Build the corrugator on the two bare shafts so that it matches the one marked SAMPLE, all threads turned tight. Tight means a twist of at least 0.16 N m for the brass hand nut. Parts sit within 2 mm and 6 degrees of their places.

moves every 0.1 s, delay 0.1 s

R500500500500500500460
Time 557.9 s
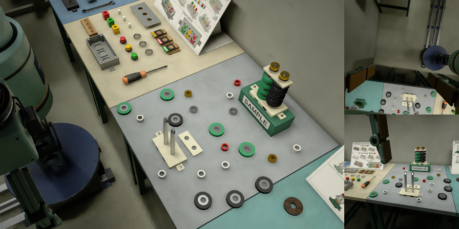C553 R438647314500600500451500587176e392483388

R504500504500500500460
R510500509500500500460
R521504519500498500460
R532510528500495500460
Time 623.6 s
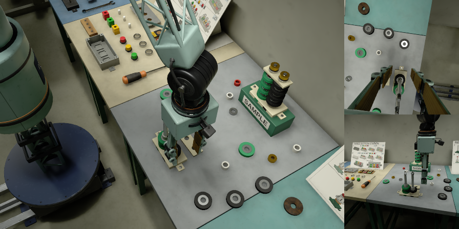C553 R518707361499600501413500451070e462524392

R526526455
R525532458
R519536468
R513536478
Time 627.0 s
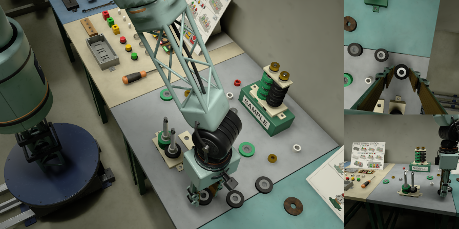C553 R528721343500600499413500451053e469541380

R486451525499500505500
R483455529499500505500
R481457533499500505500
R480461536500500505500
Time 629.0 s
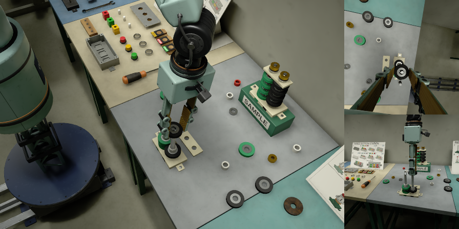C553 R507696382488599494414487451053e459512410

R500505499
R499502499
R497501498500500499500
R497502499502500497500
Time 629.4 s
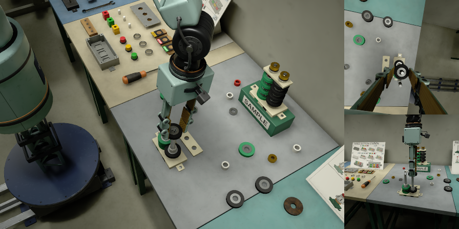C553 R506697382489599494414487451053e459512410

R498503499503500494500
R498509499504500493500
R499515499505500493500
R499526499503500495500
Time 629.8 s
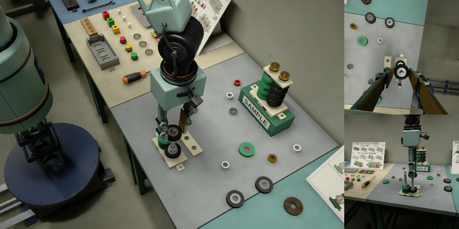C553 R506700381498600499413497451053e457512405

R500534499
R500537500
R500534500
R500523500
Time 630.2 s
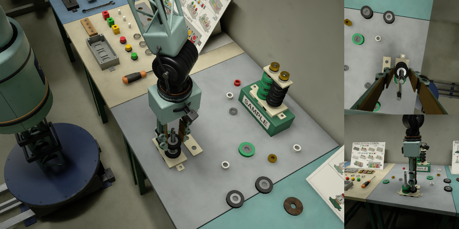C553 R506715381499600500413499451053e464521401

R500514500500500499516
R500506500
hold
hold
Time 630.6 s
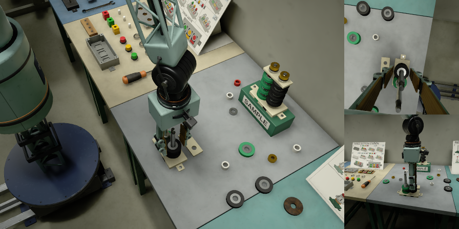C553 R506718381500600500413500451069e466524399

R500500500
hold
hold
hold
R500492500
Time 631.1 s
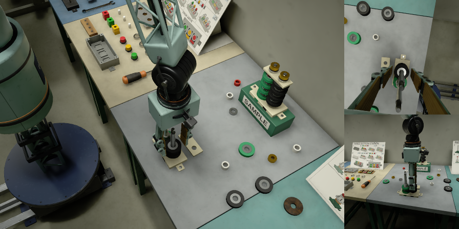C553 R506718381500600500413500451069e466524399

R500481500500500500471
R500465500
R500454500
R500448500
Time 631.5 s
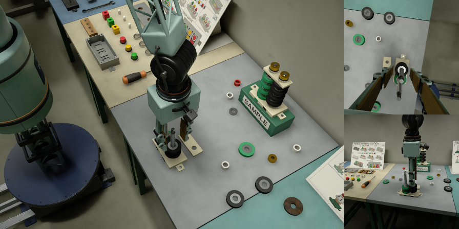C553 R506706381501600500413501451049e459515403

R500450500
R503459499
R508470498
R521487496
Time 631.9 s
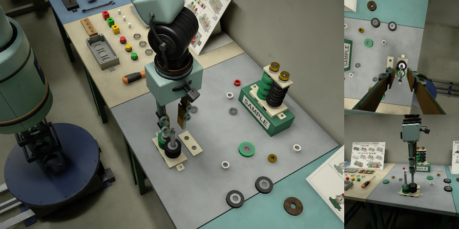C553 R507688381501600500413501451040e449504408

R536501492
R546514490
R549520489
R548526490
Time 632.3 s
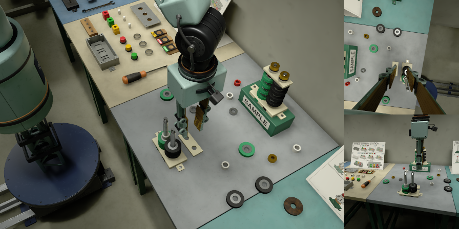C553 R523691377499600501413499451040e459513406

R546531490
R542536491
R538540492
R532544493
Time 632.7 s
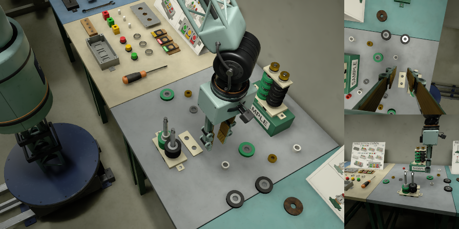C553 R541705373497600501413498451040e473530402

R526547495
R518545496
R511540498
R505528499
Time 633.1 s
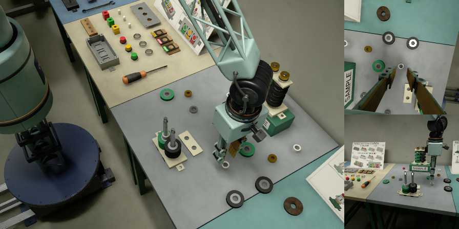C553 R549723372498600501413498451040e483546399

R502518499
R499509500
hold
R500500500
